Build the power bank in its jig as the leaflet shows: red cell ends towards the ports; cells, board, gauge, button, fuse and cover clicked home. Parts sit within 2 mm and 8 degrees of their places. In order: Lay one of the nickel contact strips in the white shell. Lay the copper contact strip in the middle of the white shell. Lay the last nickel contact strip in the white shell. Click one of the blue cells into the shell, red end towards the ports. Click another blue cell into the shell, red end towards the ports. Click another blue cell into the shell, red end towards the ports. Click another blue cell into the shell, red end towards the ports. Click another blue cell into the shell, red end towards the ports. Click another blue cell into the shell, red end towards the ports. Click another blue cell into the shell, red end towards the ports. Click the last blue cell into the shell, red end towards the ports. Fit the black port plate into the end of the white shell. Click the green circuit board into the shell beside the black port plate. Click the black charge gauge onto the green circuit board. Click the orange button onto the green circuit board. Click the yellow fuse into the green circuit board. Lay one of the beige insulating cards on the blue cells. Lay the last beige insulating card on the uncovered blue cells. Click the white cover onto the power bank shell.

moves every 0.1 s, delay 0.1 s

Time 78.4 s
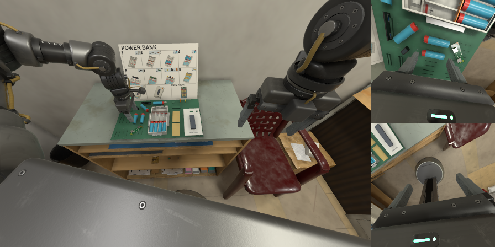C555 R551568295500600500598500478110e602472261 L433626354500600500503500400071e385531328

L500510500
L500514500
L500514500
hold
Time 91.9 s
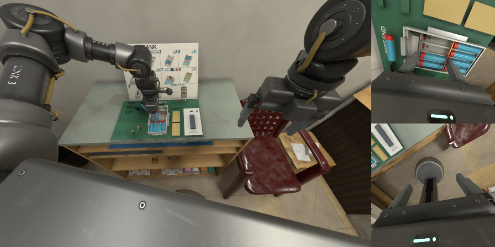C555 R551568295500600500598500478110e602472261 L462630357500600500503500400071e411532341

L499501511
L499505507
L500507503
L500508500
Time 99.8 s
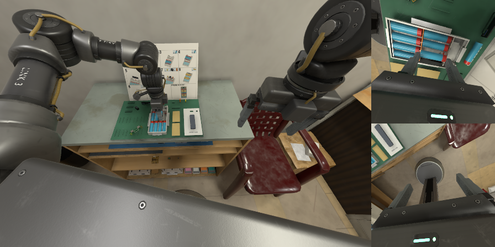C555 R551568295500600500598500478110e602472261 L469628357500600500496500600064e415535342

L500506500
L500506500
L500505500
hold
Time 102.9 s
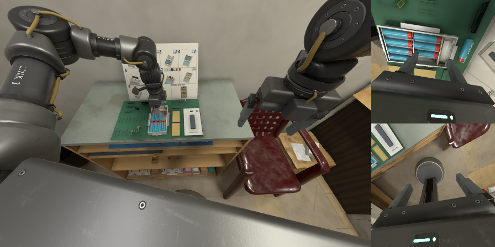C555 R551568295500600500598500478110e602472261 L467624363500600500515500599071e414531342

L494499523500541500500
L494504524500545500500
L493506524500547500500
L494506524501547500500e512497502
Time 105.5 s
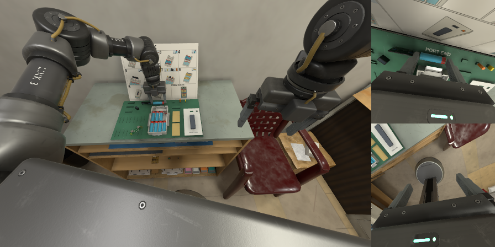C555 R551568295500600500598500478110e602472261 L461632384500600500600500504068e422535344

hold
hold
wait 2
L500496500
L500490499
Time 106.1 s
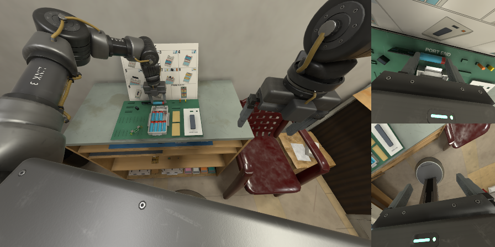C555 R551568295500600500598500478110e602472261 L461632384500600500600500504064e422535344

L502485497500496500500
L503483494500490500500
L505484490500482500500
L506485485499475500500
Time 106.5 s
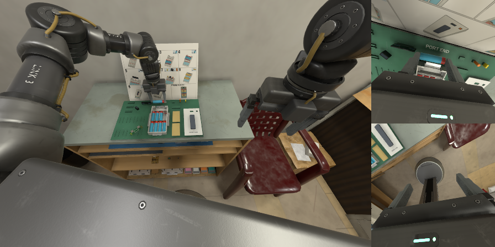C555 R551568295500600500598500478110e602472261 L462626382500600500599500512064e420532343

L508489481499468500500
L510495477500461500500
L511501474500457500500e495506500
L511503473500455500500e496501499
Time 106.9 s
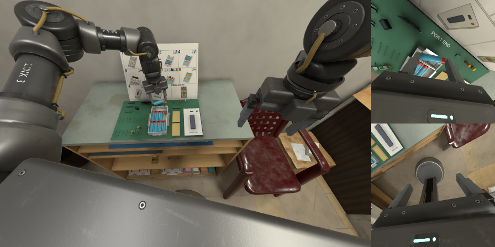C555 R551568295500600500598500478110e602472261 L465623374500600501584500555064e417532342

L511503473499455500500e499496499
L511502473499454500500e501499500
L511502475499457500500
L510503479500463500500
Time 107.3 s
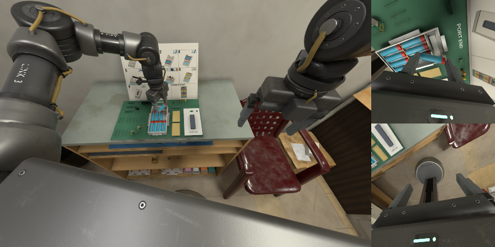C555 R551568295500600500598500478110e602472261 L469624365500600500544500590064e417531342

L507502483500471500500e502497500
L505501487500478500500e504494500
L503500492500486500500e504495500
L502500496499493500500e501499500
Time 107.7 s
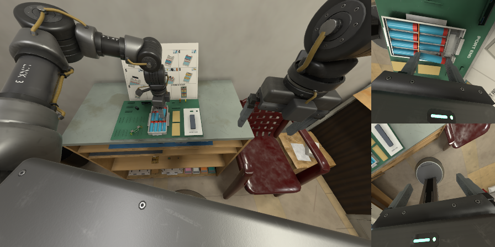C555 R551568295500600500598500478110e602472261 L472625358500600500500500600064e419532343

Le501500500
L500500500
hold
hold
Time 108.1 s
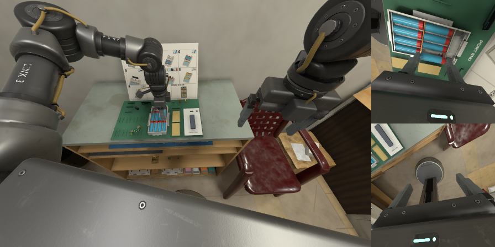C555 R551568295500600500598500478110e602472261 L472625357500600499497501600064e419532343

hold
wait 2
L499501500
L499503500
L500505500501499500500
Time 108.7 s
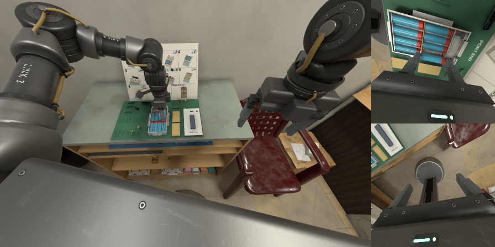C555 R551568295500600500598500478110e602472261 L472625357500600499497501600064e419532343

L500505500
L500506499
L500506500
L500506500
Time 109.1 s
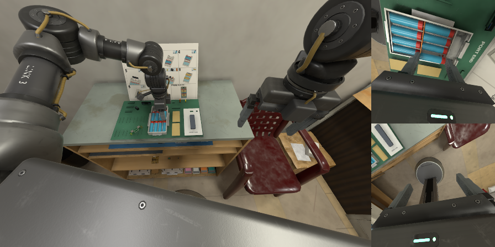C555 R551568295500600500598500478110e602472261 L472628357500600500496500600064e419533343

L500506500
L500506499
L500504500
L500502500
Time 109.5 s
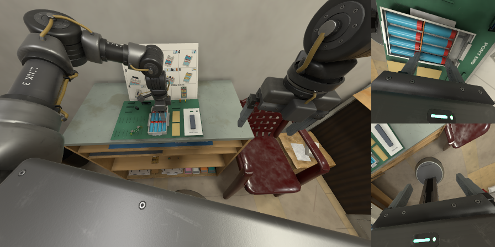C555 R551568295500600500598500478110e602472261 L472630357500600500496500600064e419535343

hold
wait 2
L500500500500500500510
L500500500500500500507
hold
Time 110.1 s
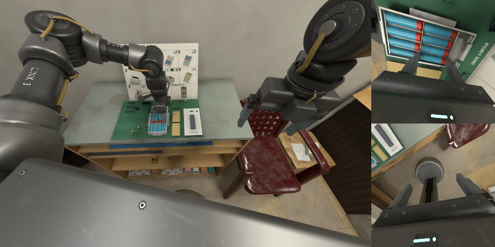C555 R551568295500600500598500478110e602472261 L472631357500600500496500600066e419535343

hold
L500499500
L500498500
L500497503
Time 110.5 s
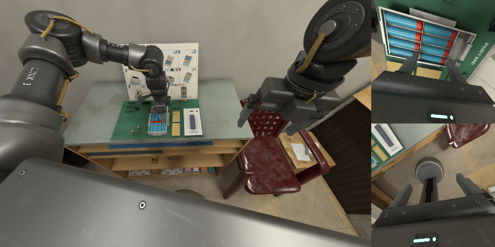C555 R551568295500600500598500478110e602472261 L472630357500600500496500600071e419535343

L499498509
L499501511
L500505507
L500507502
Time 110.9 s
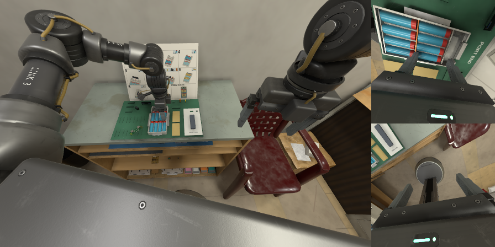C555 R551568295500600500598500478110e602472261 L472631360500600500496500600071e420536344

L500508500
L500509500
hold
hold
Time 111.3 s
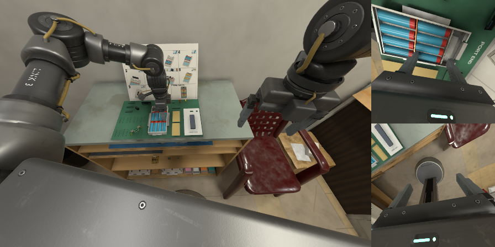C554 R551568295500600500598500478110e602472262 L472631361500600499496501600071e420536344

L499509500501500500500
hold
hold
hold
L499502500
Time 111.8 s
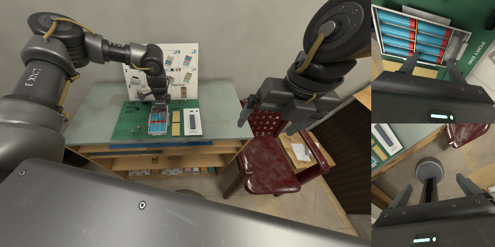C554 R551568295500600500598500478110e602472262 L472631361500600499496501600071e419536344

L500496500
L500490500
L500485500e498486497
hold
